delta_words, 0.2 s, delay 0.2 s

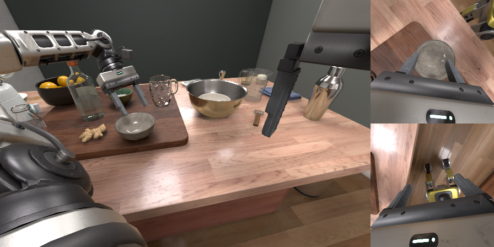R 144 98 103, 0 100 0, 72 0 -70, 110. L -164 225 433, 44 83 -34, -63 2 -77, 68. Camera 359, 0 56 83, 100 0 0

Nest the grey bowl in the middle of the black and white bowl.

R right 0 L left 14 down 11 near 10 tipnear 2 ccw 2 tipright 1
